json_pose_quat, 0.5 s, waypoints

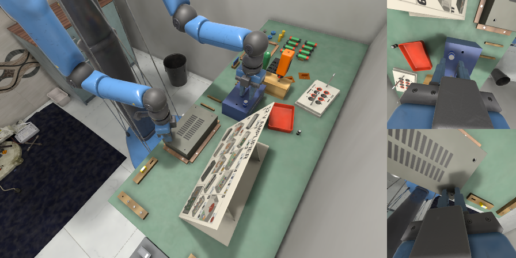R 397 -156 90, -1 0 -100, 65 -76 0, 18. L 577 148 161, 1 0 -100, -100 0 -1, 30. Base. Camera 782 -399 780, -39 39 -83, 80 59 -9
{"right": {"position": [0.397, -0.156, 0.090], "rotation": [0.000, -0.939, -0.344, 0.004], "gripper": 0.018}, "left": {"position": [0.577, 0.148, 0.161], "rotation": [0.004, -0.707, 0.707, -0.001], "gripper": 0.030}, "base": [0.000, 0.000, 0.000]}

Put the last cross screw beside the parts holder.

{"right": {"position": [0.397, -0.157, 0.084], "rotation": [-0.003, -0.939, -0.345, -0.002], "gripper": 0.000}, "left": {"position": [0.577, 0.147, 0.161], "rotation": [0.001, -0.709, 0.705, -0.001]}}
